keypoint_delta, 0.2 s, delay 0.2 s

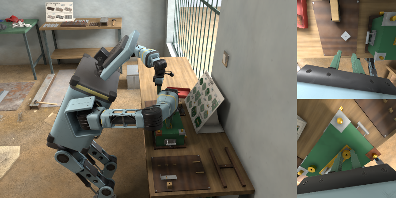R 129 960 1275, 0 100 0, -50 0 -86, 24. L 77 917 1596, 0 100 1, -17 1 -98, 32. Base. Camera 1089, 0 52 85, 100 0 0

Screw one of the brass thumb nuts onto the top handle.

R500500500517500468483500532 L500500500 B500500500
